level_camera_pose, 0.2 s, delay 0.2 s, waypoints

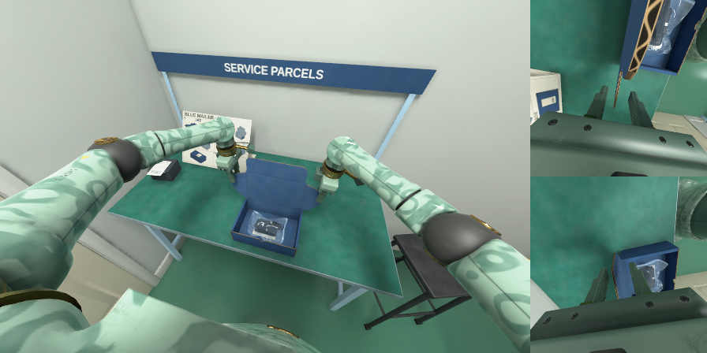R 201 504 413, -7 100 5, -28 3 -96, 37. L -123 501 509, 8 100 0, -31 2 -95, 37. Base. Head 16 45. Camera 713, 0 70 71, 100 0 0
R550626353493600505472503404037 L469625377508600500469502405037 B500500500 E500500

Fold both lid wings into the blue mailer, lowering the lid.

R550627353493600506472504404033 L469626377508600500469502405032 B500499500 E495500
